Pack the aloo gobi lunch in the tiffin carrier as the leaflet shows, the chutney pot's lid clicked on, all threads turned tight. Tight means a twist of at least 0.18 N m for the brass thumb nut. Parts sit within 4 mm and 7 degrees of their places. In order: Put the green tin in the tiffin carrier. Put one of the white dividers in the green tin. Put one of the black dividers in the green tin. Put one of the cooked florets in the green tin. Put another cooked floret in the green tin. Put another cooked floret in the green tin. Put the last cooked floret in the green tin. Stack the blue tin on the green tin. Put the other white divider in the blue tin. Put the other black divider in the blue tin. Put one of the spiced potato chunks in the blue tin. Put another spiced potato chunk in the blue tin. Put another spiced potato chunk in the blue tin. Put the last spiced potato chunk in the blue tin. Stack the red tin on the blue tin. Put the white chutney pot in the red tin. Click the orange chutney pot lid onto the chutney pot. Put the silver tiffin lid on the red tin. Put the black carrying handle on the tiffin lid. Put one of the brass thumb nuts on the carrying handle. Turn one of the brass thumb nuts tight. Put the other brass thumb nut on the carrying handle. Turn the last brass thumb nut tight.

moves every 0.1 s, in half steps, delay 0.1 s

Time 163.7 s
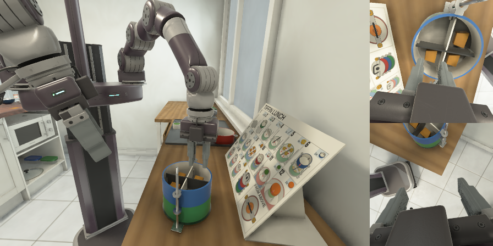C518 R457536323530593520554501416094e402441353 L510562354500600499404501527029e478461396

L489424563501474502500
L485450588501462502509
L485474602503456501500
L484490605503454501500
L482496609501452502500
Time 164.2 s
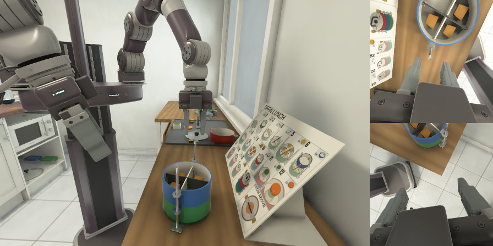C518 R457536323530593521554501416094e402442353 L507547375501600500400501496038e475440409

L483500611501452502500
L486502608503452501500
L489504609503452501500
L494508608501452502500
L496512609501452502500
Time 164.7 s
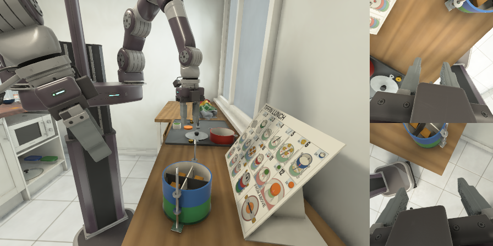C518 R457536323530593521554501416094e402442353 L504548404500600499412500453038e475431424

L499514609503452501500
L503516607502452499500
L504518609502452499500
L504518609503454501500
Re502504499 L504518606503454501500e530506559
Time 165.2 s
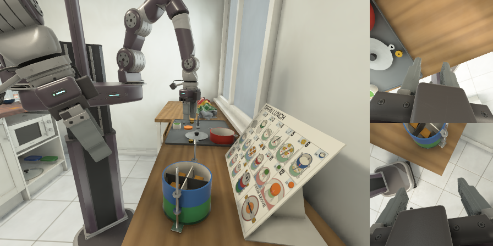C518 R457536323530593520554501416094e402442353 L505553433500600499441499419038e480430440

Re500506500 L504518609502452499500e531510564
L504518609502452499500
L503518607503452501500
L504518609504452499500
L503518607504454499500
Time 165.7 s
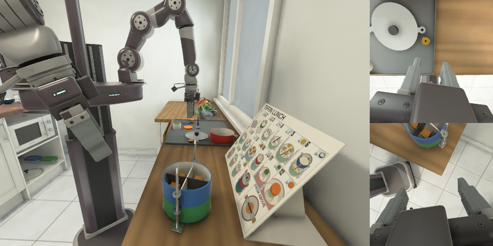C518 R457536323530593520554501416094e402442354 L507558462499600499483499402038e487433458

L504518609503454501500
L505516608502452499500
L504516609502452499500
L502518610503452501500
L504518609503454501500
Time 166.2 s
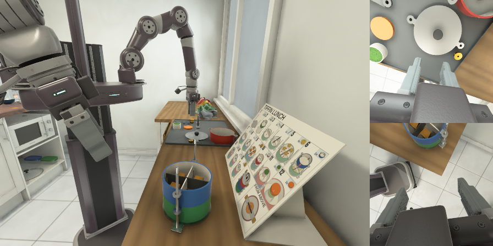C518 R457536323530593520554501416094e402442353 L508563491500600499527499404038e488439479

L505518608503452501500
L503518607503452501500
L504518609504454499500
L503518607503454498500
L503518607502452499500
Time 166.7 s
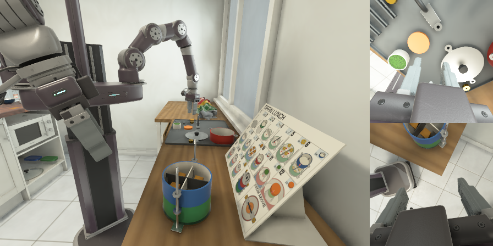C518 R457536323530593520554501416094e402442353 L510569520499600499565500424038e486448497

L503518607503452501500
L504518609503452501500
L505516608502452499500
L505518608502454499500
L505522603502456499500
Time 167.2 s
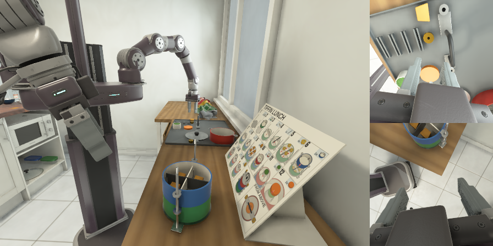C518 R457536323530593520554501416094e402442353 L512574549499600499592500461038e483462512

L502528593503458501500
L501532562504472499500
L499532530503486498500
L498520511
hold
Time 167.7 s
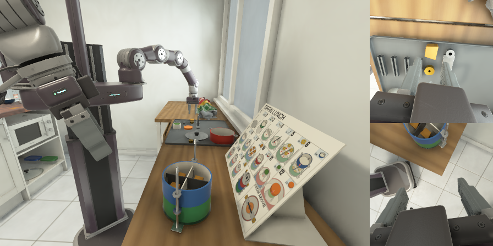C518 R457536324530593520554501416094e402442353 L513582565499600499599501486038e482481520

hold
hold
hold
hold
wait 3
L495520496
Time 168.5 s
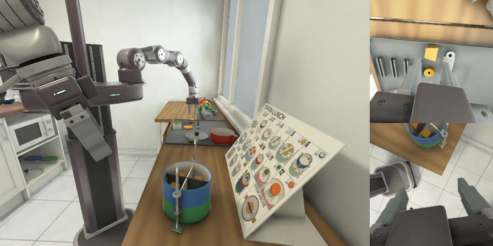C518 R457536323530593520554501416094e402442353 L513582566500600500599500486038e481482521

L494540495
L496544498
L499538498
L499528498
L497518499
